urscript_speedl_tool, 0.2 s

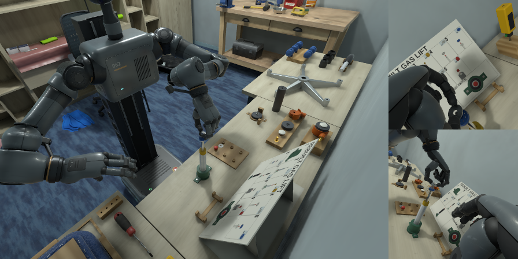R -250 484 341, 33 91 26, 92 -37 11, 96, tips 17 -13 122, 29 106 123, 6 107 125, -18 107 121. L 14 498 499, -6 99 -9, -57 3 82, 8, tips 17 -28 108, 25 -61 110, 6 -44 66, -13 -42 59. Base. Camera 1525, -3 69 73, 100 4 0

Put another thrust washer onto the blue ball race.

speedl(in_tool([0.000, 0.000, 0.000, 0.00, 0.00, 0.00]), a=5) # right
rq_move(0) # right
set_thumb([0.000, 0.000, 0.000]) # right
set_index([0.000, 0.000, 0.000]) # right
set_middle([0.000, 0.000, 0.000]) # right
set_ring([0.000, 0.000, 0.000]) # right
speedl(in_tool([-0.003, 0.000, 0.039, 0.00, 0.00, 0.00]), a=5) # left
rq_move(255) # left
set_thumb([0.000, 0.000, 0.000]) # left
set_index([0.000, 0.000, 0.000]) # left
set_middle([0.000, 0.000, 0.000]) # left
set_ring([0.000, 0.000, 0.000]) # left
set_base([0.000, 0.000, 0.00])
